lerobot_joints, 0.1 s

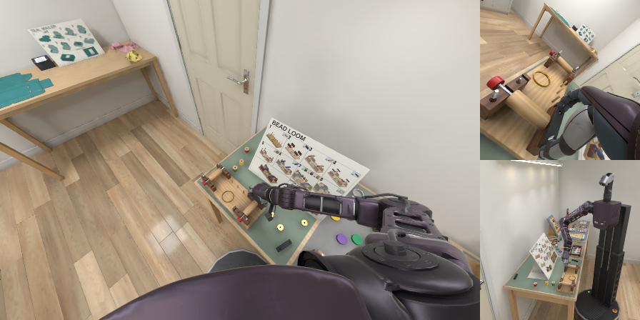R joints 26 54 -76 112 13 -38 44, 369 -124 80, 3 1 -100, 81 59 3, 65, tips 12 -1 104, 20 77 105, 5 77 106, -8 35 47, -18 35 42. Torso joints 837. Base. Head -8 55. Camera 122 -13 747, 57 -8 -82, -14 -99 0
{"j1.pos": 26.5, "j2.pos": 53.5, "j3.pos": -75.6, "j4.pos": 111.8, "j5.pos": 12.9, "j6.pos": -37.8, "j7.pos": 43.6, "grip.pos": 81, "thumb_x.pos": 12.5, "thumb_y.pos": -1.2, "thumb_z.pos": 104.2, "index_x.pos": 19.5, "index_y.pos": 76.6, "index_z.pos": 105.2, "middle_x.pos": 5.4, "middle_y.pos": 77.0, "middle_z.pos": 105.5, "ring_x.pos": -8.5, "ring_y.pos": 35.3, "ring_z.pos": 47.0, "little_x.pos": -18.2, "little_y.pos": 35.3, "little_z.pos": 42.5, "t1.pos": 836.7, "forward.pos": 0.0, "left.pos": 0.0, "turn_left.pos": 0.0, "pan.pos": -8.1, "tilt.pos": 55.0}

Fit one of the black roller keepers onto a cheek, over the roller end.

{"j1.pos": 26.2, "j2.pos": 53.1, "j3.pos": -75.6, "j4.pos": 110.9, "j5.pos": 12.5, "j6.pos": -37.2, "j7.pos": 43.6, "grip.pos": 63, "thumb_x.pos": 12.9, "thumb_y.pos": 14.1, "thumb_z.pos": 105.0, "index_x.pos": 19.4, "index_y.pos": 68.8, "index_z.pos": 105.7, "middle_x.pos": 5.4, "middle_y.pos": 72.1, "middle_z.pos": 105.3, "ring_x.pos": -8.6, "ring_y.pos": 35.5, "ring_z.pos": 46.8, "little_x.pos": -17.7, "little_y.pos": 34.5, "little_z.pos": 43.1, "t1.pos": 836.7, "forward.pos": -0.2, "left.pos": -0.2, "turn_left.pos": 0.0, "pan.pos": -8.2, "tilt.pos": 54.9}
